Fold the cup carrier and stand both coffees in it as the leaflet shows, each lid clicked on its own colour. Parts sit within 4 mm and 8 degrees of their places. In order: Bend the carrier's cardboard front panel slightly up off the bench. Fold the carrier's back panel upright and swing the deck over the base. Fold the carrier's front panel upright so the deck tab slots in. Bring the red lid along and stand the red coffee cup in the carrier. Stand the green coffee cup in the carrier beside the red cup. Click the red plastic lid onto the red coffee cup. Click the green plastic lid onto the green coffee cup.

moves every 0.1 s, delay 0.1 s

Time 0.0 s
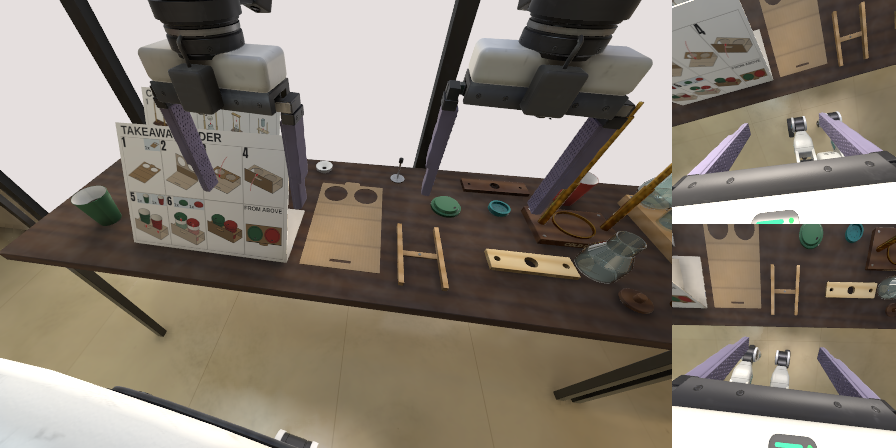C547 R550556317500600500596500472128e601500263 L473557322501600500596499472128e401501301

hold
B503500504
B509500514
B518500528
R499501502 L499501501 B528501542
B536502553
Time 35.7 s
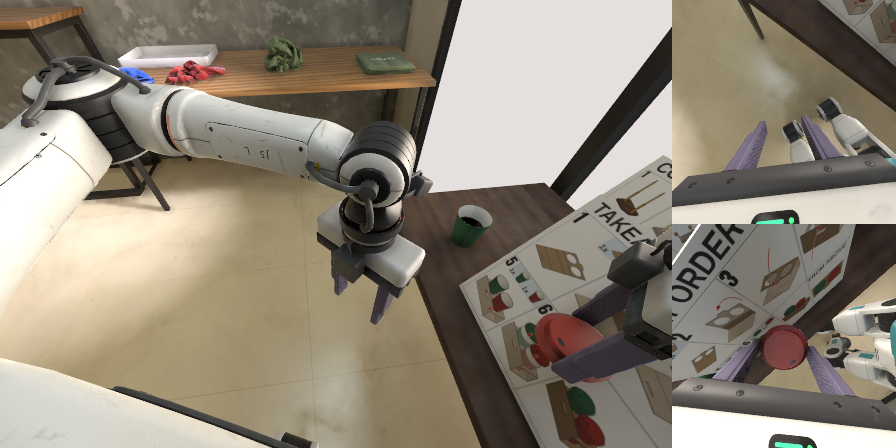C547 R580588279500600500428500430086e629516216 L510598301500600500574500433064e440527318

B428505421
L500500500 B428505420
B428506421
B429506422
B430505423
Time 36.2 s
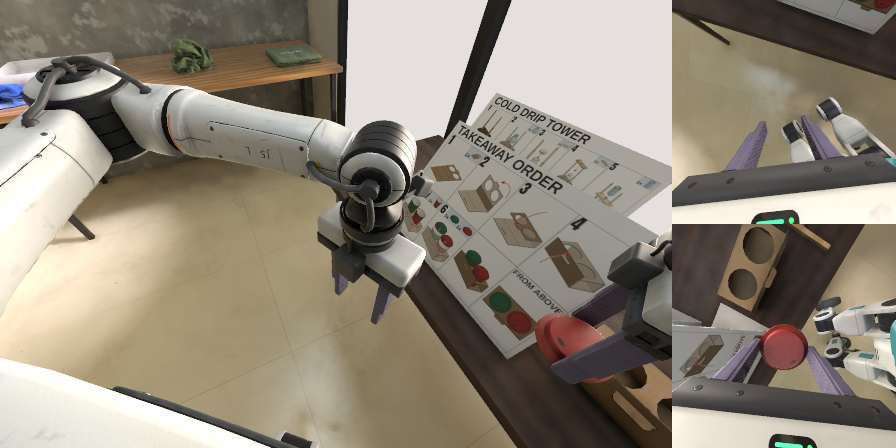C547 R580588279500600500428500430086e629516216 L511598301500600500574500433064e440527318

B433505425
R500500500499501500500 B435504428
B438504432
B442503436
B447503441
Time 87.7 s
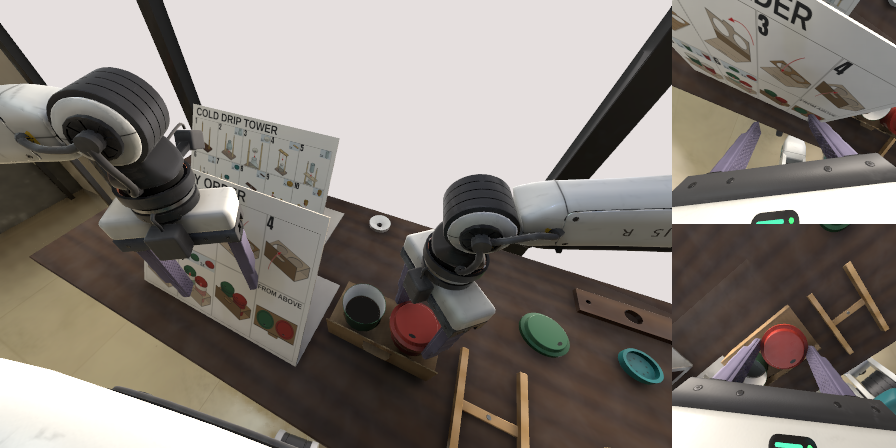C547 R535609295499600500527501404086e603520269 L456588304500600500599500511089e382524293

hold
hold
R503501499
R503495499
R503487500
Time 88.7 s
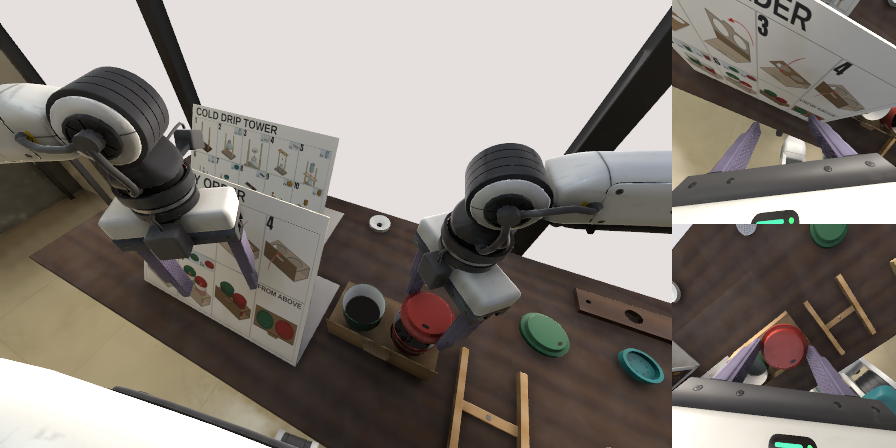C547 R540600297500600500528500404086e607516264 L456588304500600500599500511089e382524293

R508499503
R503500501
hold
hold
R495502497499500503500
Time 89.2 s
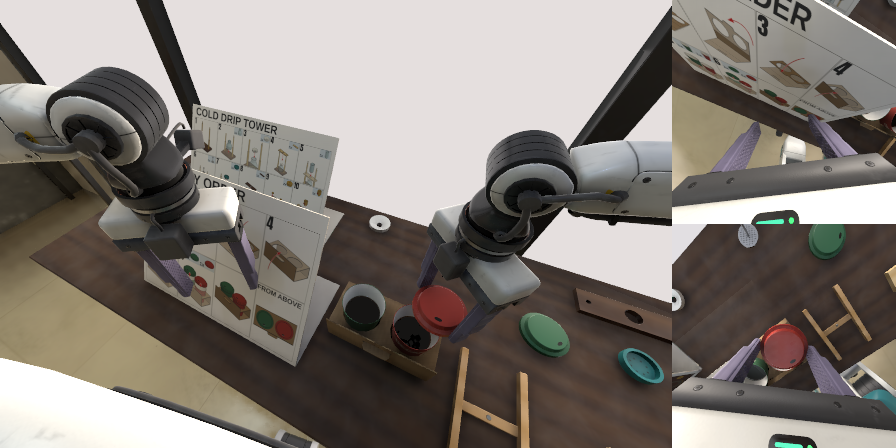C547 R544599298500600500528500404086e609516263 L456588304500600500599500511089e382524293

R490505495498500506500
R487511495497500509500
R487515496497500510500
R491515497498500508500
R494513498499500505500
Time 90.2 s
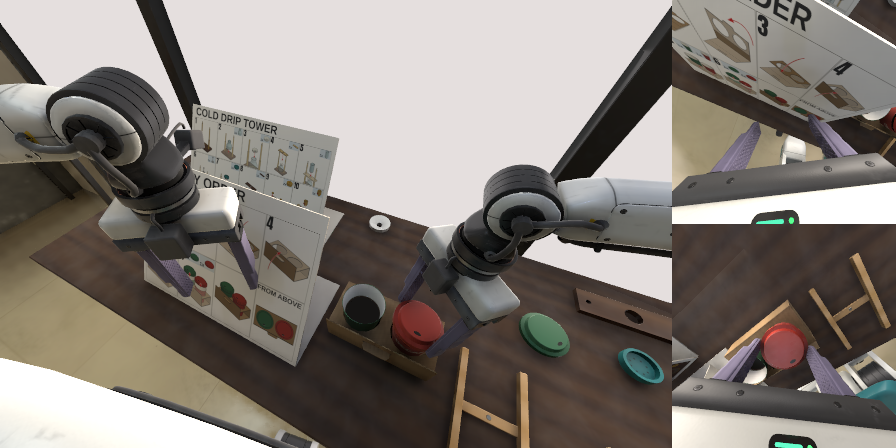C547 R535607295484599496528500404086e611524264 L456588304500600500599500511089e382524293

R498502500503500492500
R499503500504500490500
R500504500503500490500
R501503500502500494500
R503502500
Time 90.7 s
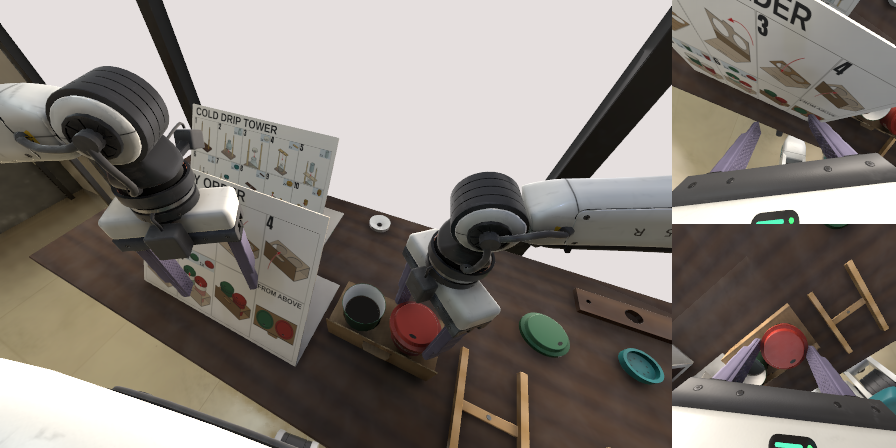C547 R535609295499600500528500404086e603520270 L456588304500600500599500511089e382524293

R503502500
R502503500
R501503500499500499500
hold
hold
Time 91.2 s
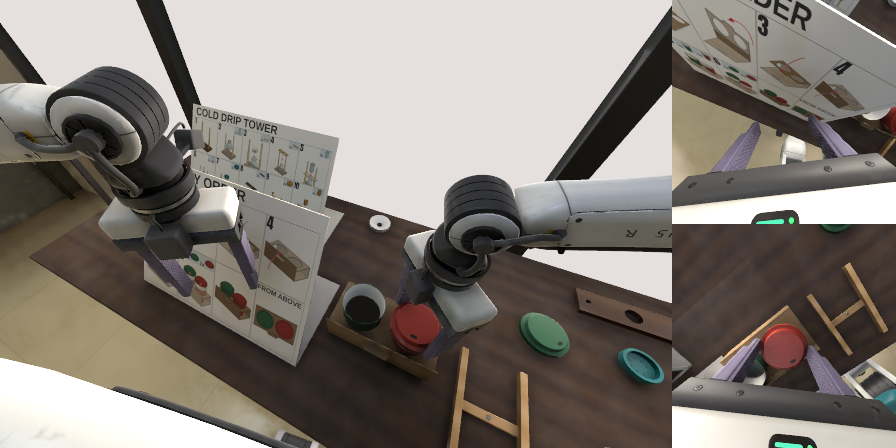C547 R535609295500600500528500404086e603520270 L456588304500600500599500511089e382524293

R502503499
R502504499
R502506499
R502509499
R502512500
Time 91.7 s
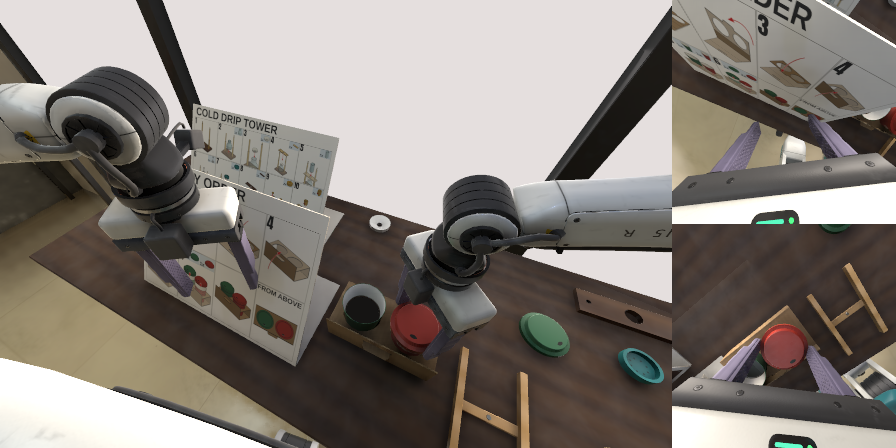C547 R535609295500600500528500404086e603520270 L456588304500600500599500511089e382524293

R503514499
R503513499
hold
hold
R502508499
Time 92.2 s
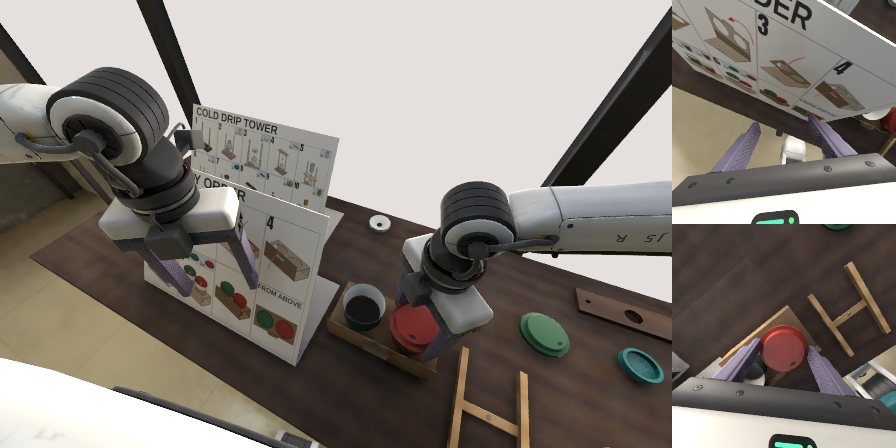C547 R535611295500600501528501404086e603521270 L456588304500600500599500511089e382524293

R502507499499500500510
R502504499
R502501499
hold
R500499500
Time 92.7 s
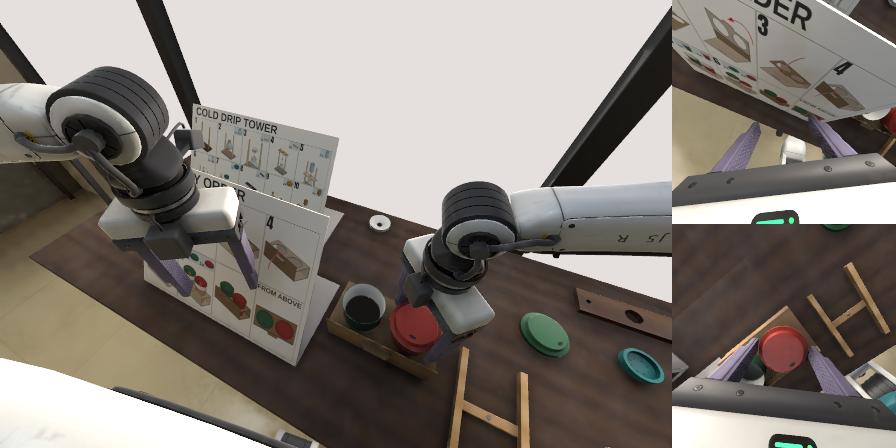C547 R536611294500600500528500404096e603521269 L456588304500600500599500511089e382524293

hold
hold
R500498500
R500494500500500500508
R500487500500499500500
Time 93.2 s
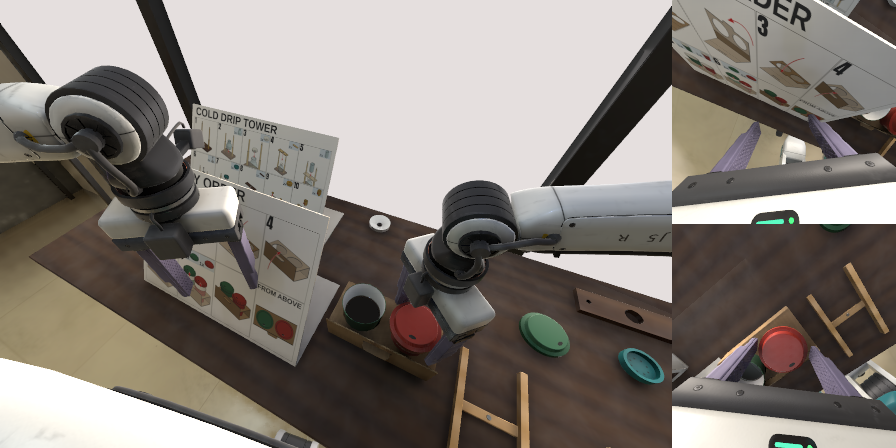C547 R536610295500600500528500404096e603520269 L456588304500600500599500511089e382524293

R503481500500497500500
R517483501500496500500
R531488502500495500500
R544495503500494500500
R550500503500494500500e530501468
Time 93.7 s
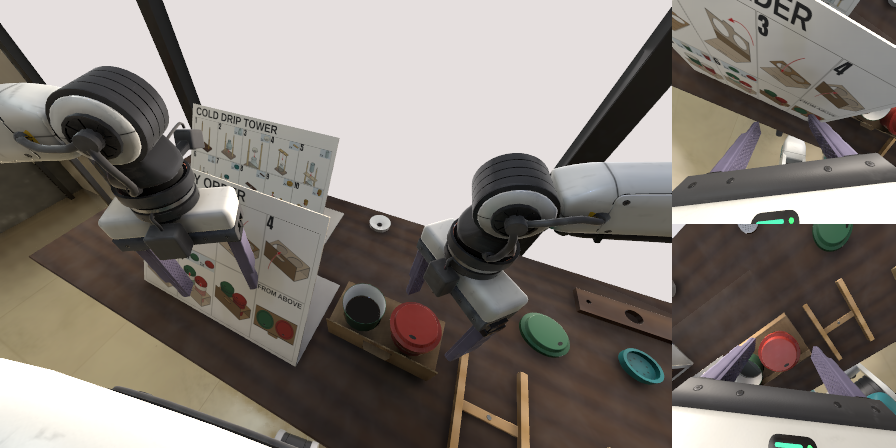C547 R545602295500600500535500406104e612518260 L456588304500600500599500511089e382524293

R552504503500494499500
R551505503500494499500
R552507503500495499500
R552508503500495499500
R551511503500494500500
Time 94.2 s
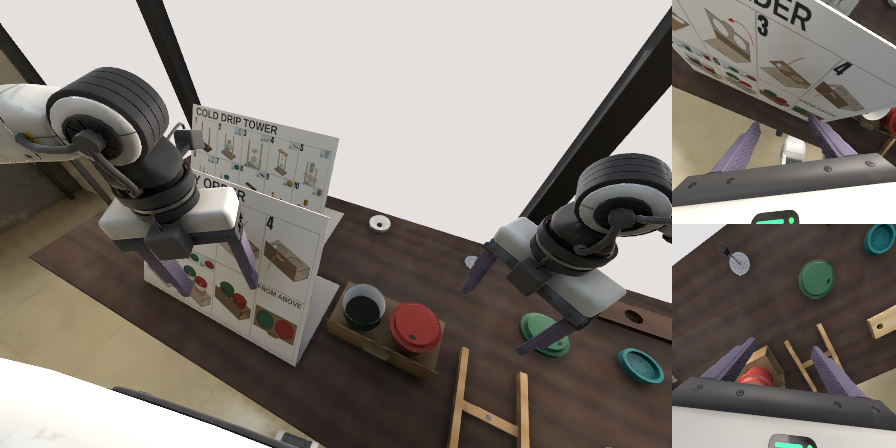C547 R573605296500600500544500410104e625522242 L456588304500600500599500511089e382524293

R551513504500494500500e512507475
R550516504500494499500
R547520503500494499500
R539527502500494499500
R531531502500495499500
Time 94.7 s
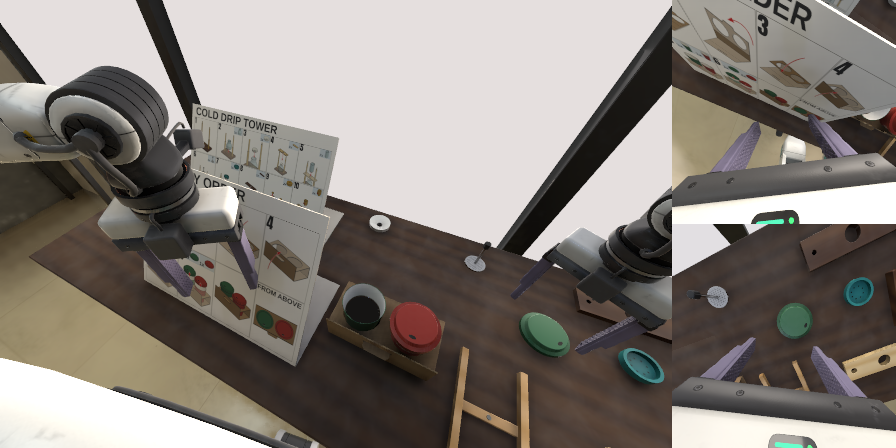C547 R600614298500600500554500416104e630527231 L456588304500600500599500511089e382524293

R519527502500496499500
R508520501501497500500
R502510500501498500500
hold
R500500500
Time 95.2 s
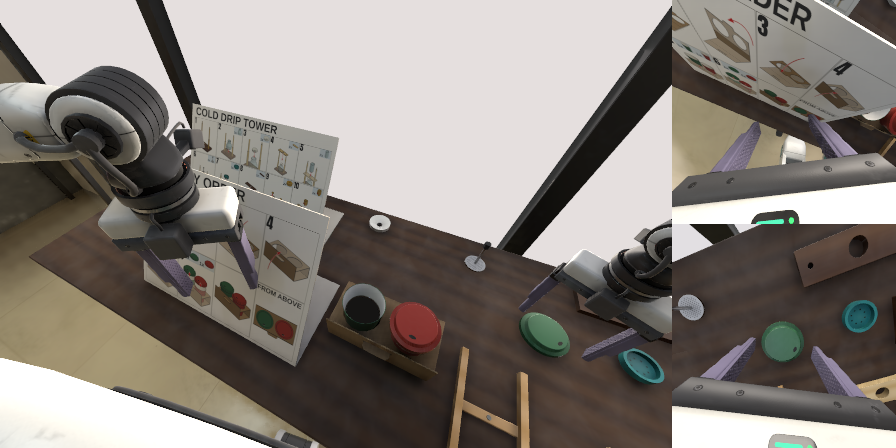C547 R607624298500600500559500420104e630531231 L456588304500600500599500511089e382524293

hold
R500501501500500500492
R499505502
R498509502
R499512501
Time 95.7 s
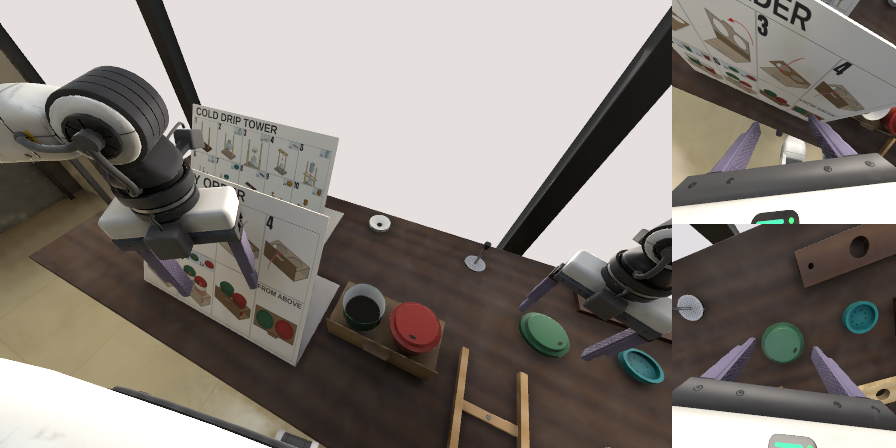C547 R607626298500600500559500420104e630532232 L456588304500600500599500511089e382524293

R499513501
R500511501
R500508500
R500504500
hold
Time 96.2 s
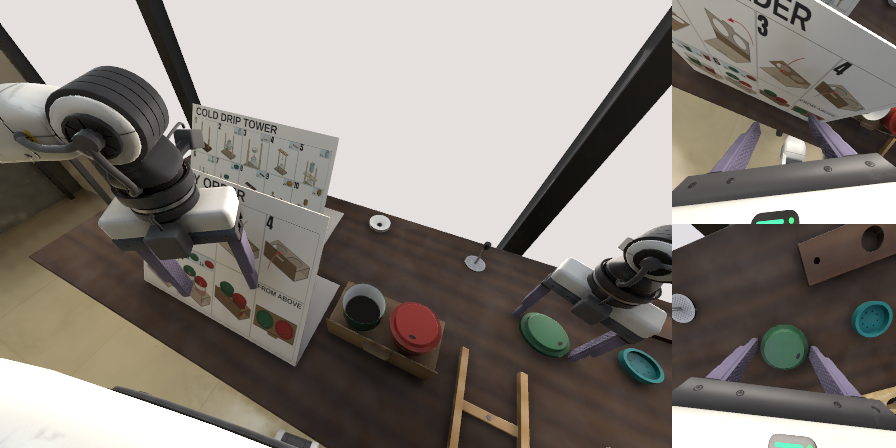C547 R606631298500600500559500420096e630534234 L456588304500600500599500511089e382524293

hold
R500500500500500499477
hold
hold
hold
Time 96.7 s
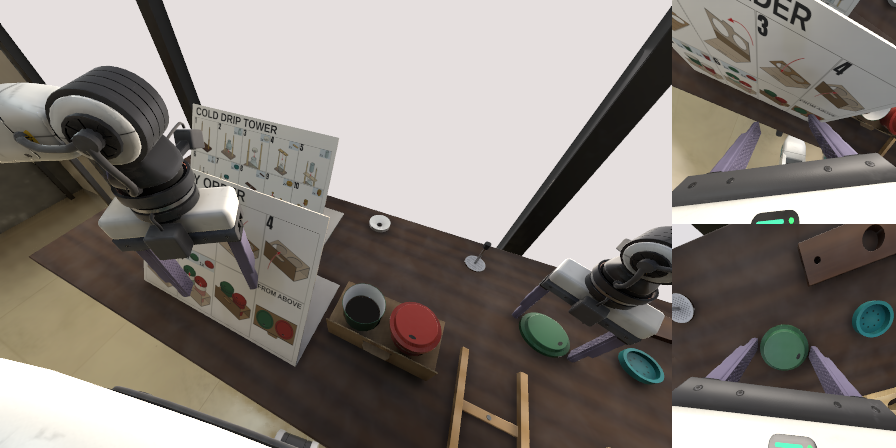C547 R606632299501600500559500419093e630533234 L456588304500600500599500511089e382524293

hold
hold
hold
hold
R499490500500503500500e500494499
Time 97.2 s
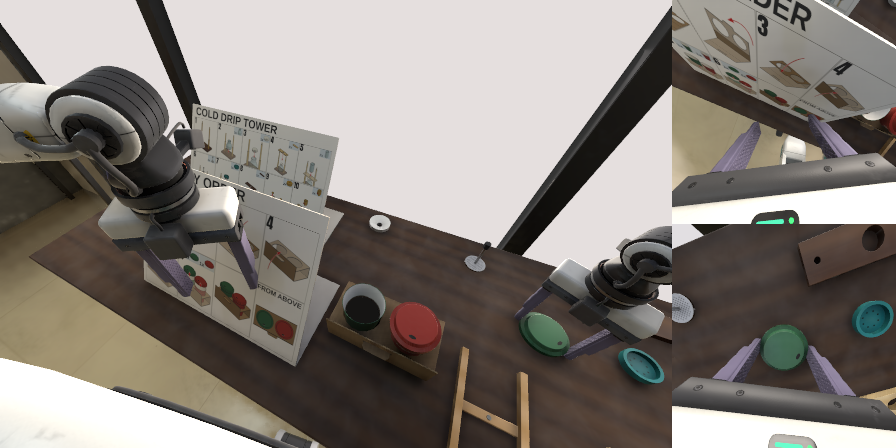C547 R606632299501600500559500420085e630533234 L456588304500600500599500511089e382524293

R495478500500506501500e500489499
R484469500500509501500
R472465501499512500500
R462465502499513500500
R456469502500513500500
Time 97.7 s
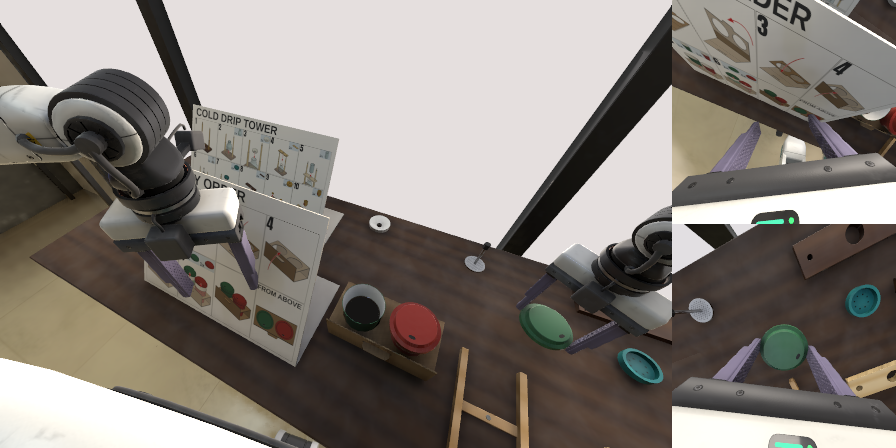C547 R598618299500600500546500411085e629527236 L456588304500600500599500511089e382525293

R453473502500513500500
R451476502500513501500e486484524
R450478502500513501500
R450479502500513501500
R450480502500513501500
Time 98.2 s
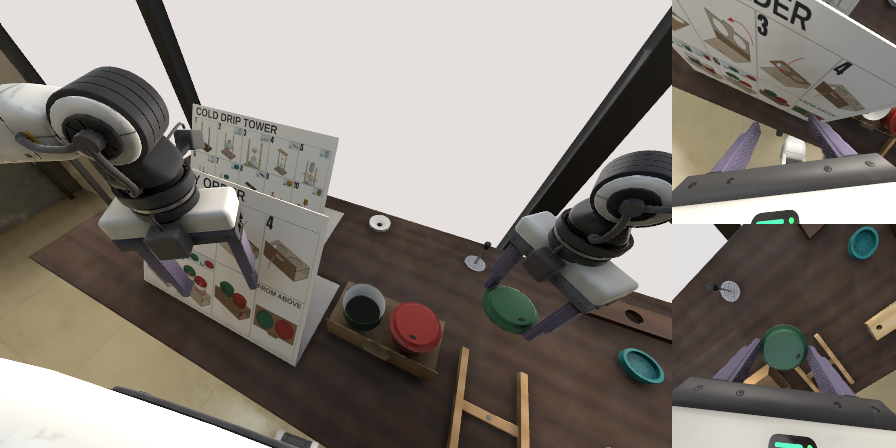C547 R572603301501600500523500403085e621519249 L456588304500600500599500511089e382524293

R449481502500513501500
R448482502500513501500
R448484503500513501500e466485530
R448488503500513501500
R447492502500513501500
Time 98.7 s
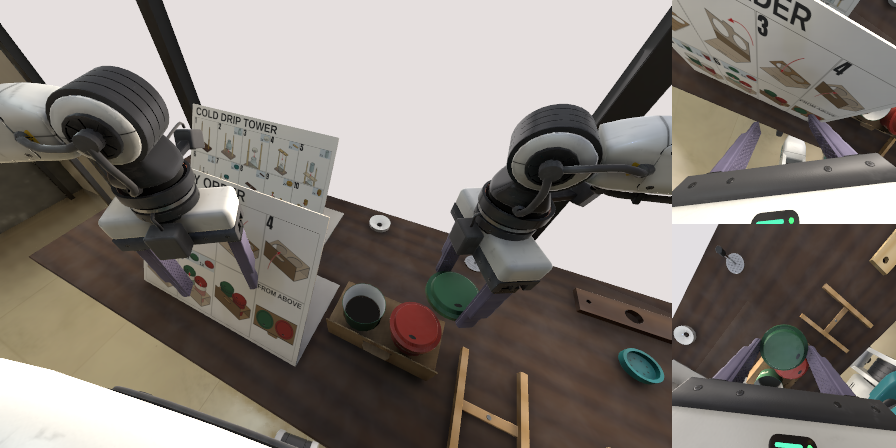C547 R544594302500600500499500400085e605512266 L456588304500600500599500511089e382524293

R451501502500513501500
R458509502500513500500
R472516502500510501500
R487517501501507501500
R497511500501504501500
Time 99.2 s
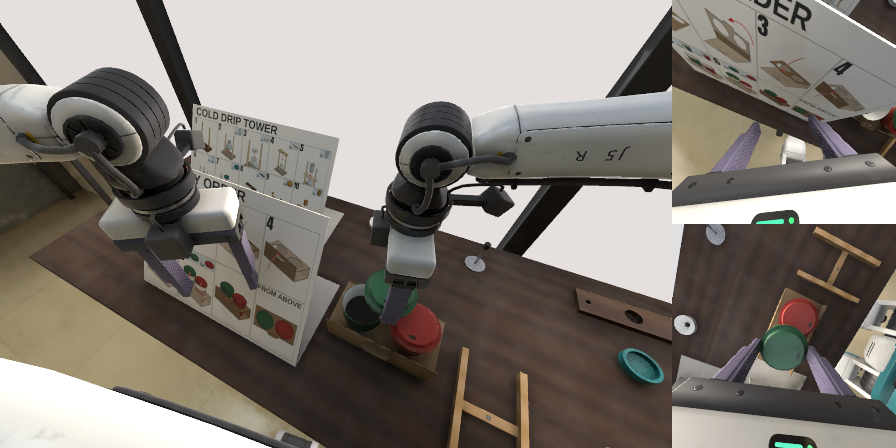C547 R522598304500600499477499403085e590513276 L456588304500600500599500511089e382524293

hold
hold
R500500500
R499500501
R495503502500500503500
